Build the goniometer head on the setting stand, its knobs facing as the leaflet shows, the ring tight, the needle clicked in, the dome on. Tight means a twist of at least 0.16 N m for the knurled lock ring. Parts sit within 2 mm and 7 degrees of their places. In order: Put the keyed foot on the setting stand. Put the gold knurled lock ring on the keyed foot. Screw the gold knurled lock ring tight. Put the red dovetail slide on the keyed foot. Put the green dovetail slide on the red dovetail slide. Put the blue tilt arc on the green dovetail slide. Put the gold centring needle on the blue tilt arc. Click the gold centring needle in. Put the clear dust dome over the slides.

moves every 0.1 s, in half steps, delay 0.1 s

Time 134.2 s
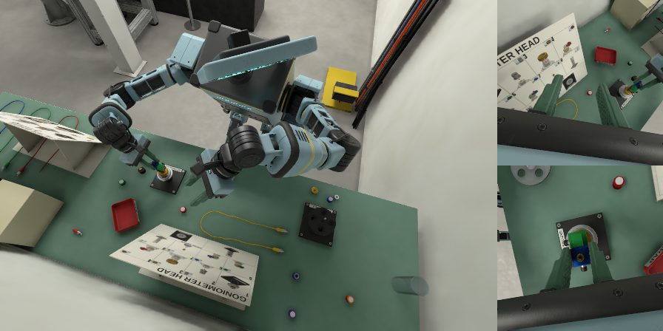C564 R411712352540591487469500405025e368698424 L466648298434571475464500593049e567645332

R506504500
R506504498
R506504498
R506504498
R507504497
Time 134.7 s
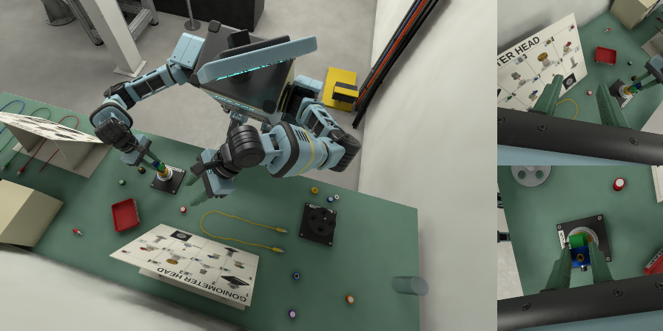C564 R412712351540591487469500405025e368698423 L466648298434571475464500593049e567645332

R509504496
R511504496
R511504496
R511504496
R511504496
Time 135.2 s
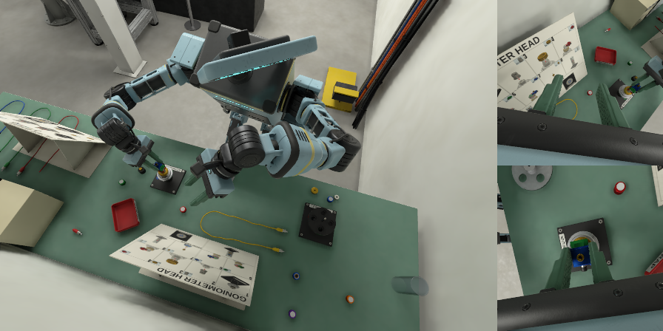C564 R414712351539591487469500405025e369698422 L466648298434571475464500593049e567645332

R511504496
R509504496
R500500500
R496502501
R498502501
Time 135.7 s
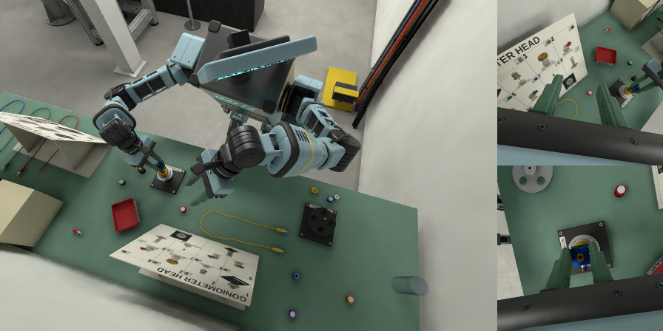C564 R415712350539591487469500405025e369698421 L466648298434571475464500593049e567645332

hold
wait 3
R502502499
hold
R504500499
R506498498
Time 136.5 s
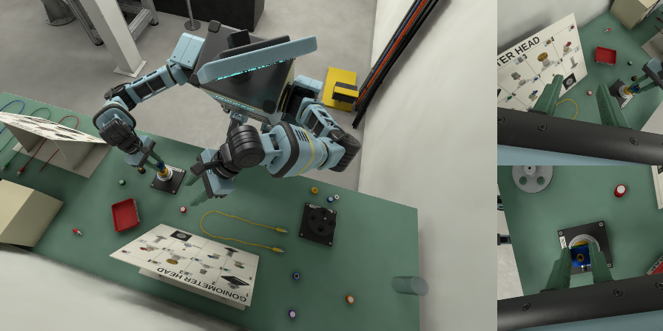C564 R416712350539591487469500405025e369698421 L466648298434571475464500593049e567645332

hold
hold
hold
R499500498500500500524
hold
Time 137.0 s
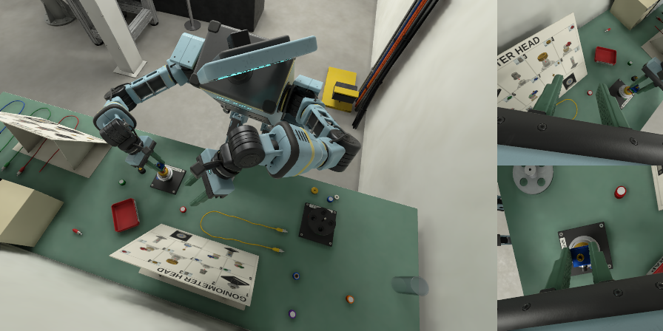C564 R416712350540591487469500405025e370698420 L466648298434571475464500593049e567645332

R500500500
hold
hold
hold
R498494501
R493476503
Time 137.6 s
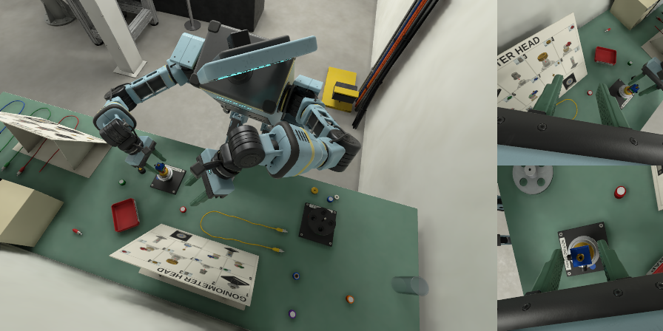C564 R416712350540591487469500405049e370698420 L466648298434571475464500593049e567645332

R486456503
R483450505
R485454506e496468500
R493474503e495476504
R498492501
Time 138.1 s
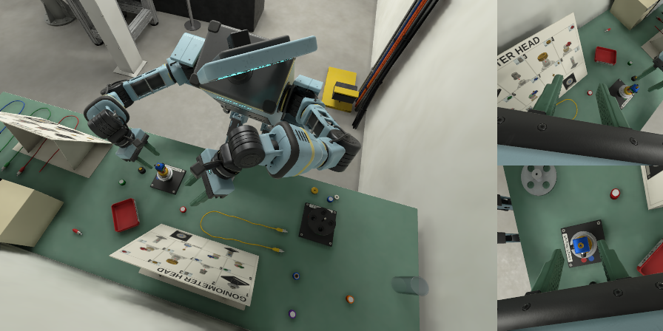C564 R413701351540591486468500405049e369692420 L466648298434571475464500593049e567645332

hold
hold
R487494510499510496483
R471488520497522493500
R461488527496530491500
R457492528496534491500
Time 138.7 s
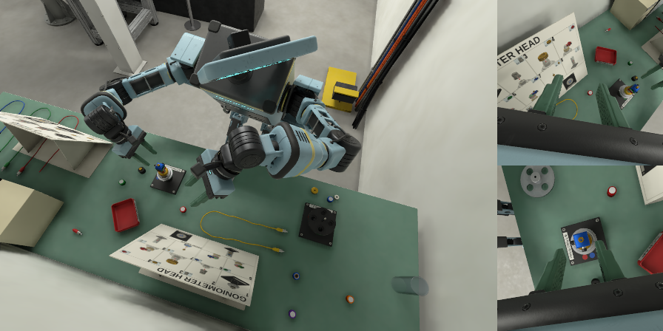C564 R409699354541589481458500409032e365691428 L466648298434571475464500593049e567645332

R457504526494536491500
R460514523494536490500
R463530519494536490500
R464542517493538492500
R464550517493538492500
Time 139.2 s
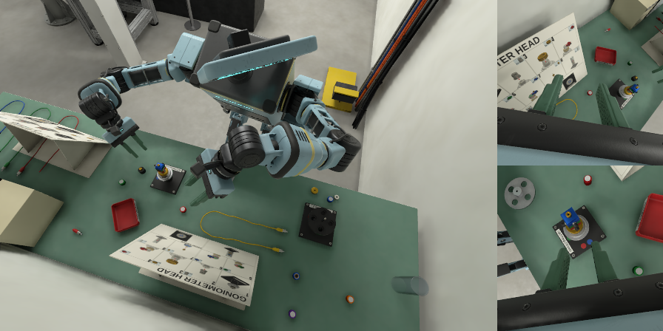C564 R398703360539584462430500428032e361694449 L466648298434571475464500593049e567645332

R464550517493536492500
R461550516491534493500
R458550515488534492500
R459558510486534493500
R463566504487532494500
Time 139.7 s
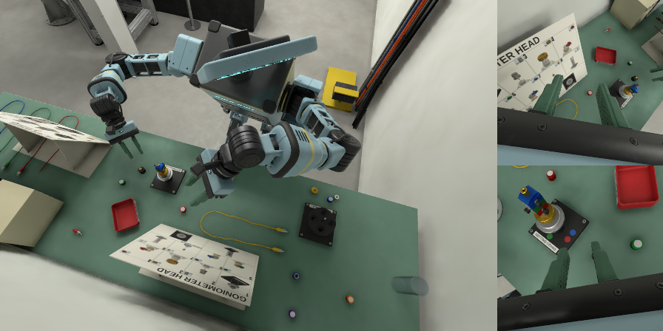C564 R387717364528577443410500456032e361691471 L466648298434571475464500593049e567645332

R479564496490520496500
R494552490495510498500
R499532492
R499510496
R500502500
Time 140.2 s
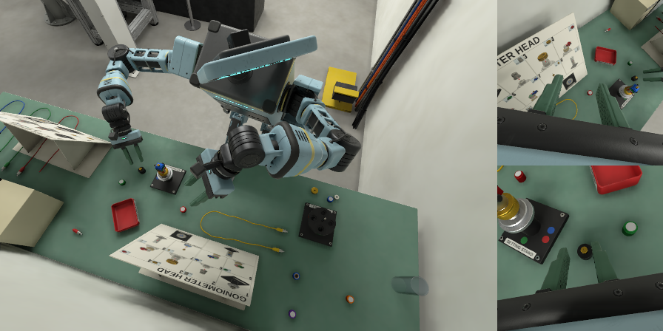C564 R383730363522573435405500468032e362692475 L466648298434571475464500593049e567645332

hold
R501504497
R501520487
R504538477
R504542479e498520479
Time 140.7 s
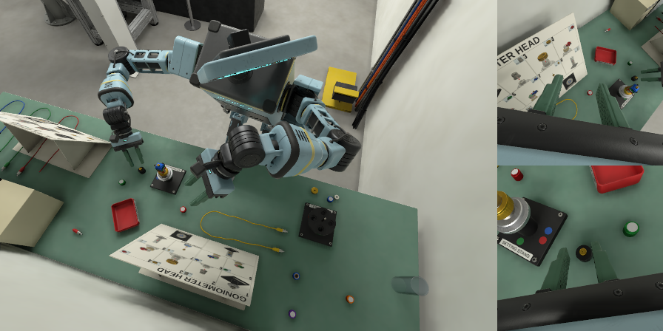C564 R383735360522573435405500468032e362695472 L466648298434571475464500593049e567644332

R505534485
R503518492
hold
hold
R500500500500500500468
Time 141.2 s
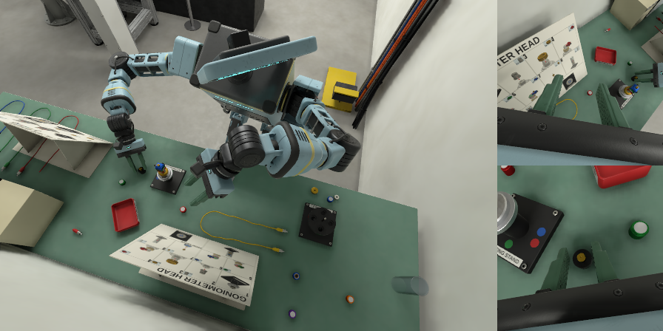C564 R384740358522573435405500468032e362697469 L466648298434571475464500593049e567645332

hold
hold
hold
hold
hold
R500466500
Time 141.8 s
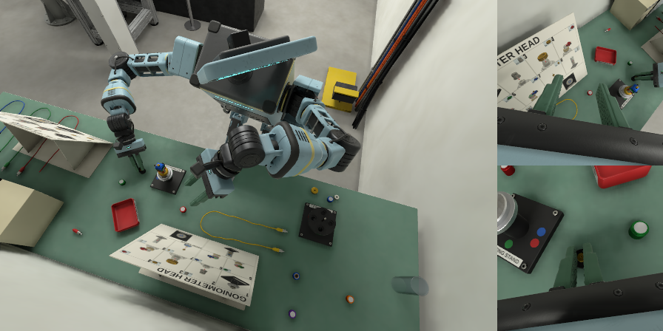C564 R384740358522573435405500468010e362697469 L466648298434571475464500593049e567645332

R502430499
R517408500
R536402498
R548400496503498501500
R553402494
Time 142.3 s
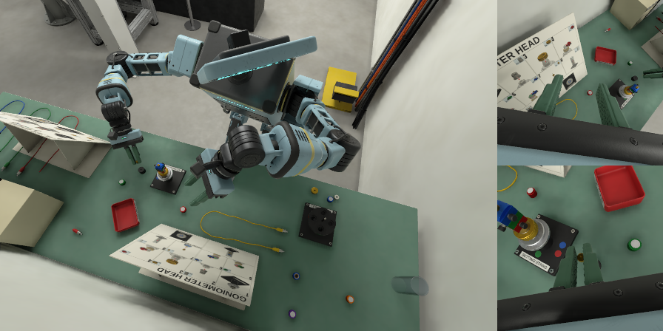C564 R389718358522573435405500468010e361694468 L466648298434571475464500593049e567645332

R560408493500500500500
R566414493
R575436489497500499500e500490431
R576464485
R552498485
